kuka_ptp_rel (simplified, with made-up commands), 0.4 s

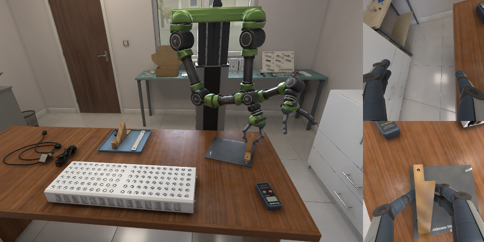R joints -49 18 89 -10 -71 150, 506 145 109, 35 -32 -88, -37 -91 18, 24, tips 0 -22 144, 12 20 146, -12 18 146. L joints 34 -3 126 37 -106 49, 491 401 183, 64 27 -72, -3 -92 -38, 126, tips 0 75 145, 12 -74 147, -12 -74 147. Torso joints 606. Base. Camera 1424 -205 704, -89 -2 -45, -1 100 -3

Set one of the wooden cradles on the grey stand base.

R: PTP_REL {A1 0.13, A2 -0.70, A3 -1.55, A4 -0.08, A5 2.49, A6 -0.30}
R: GRIP(9.3)
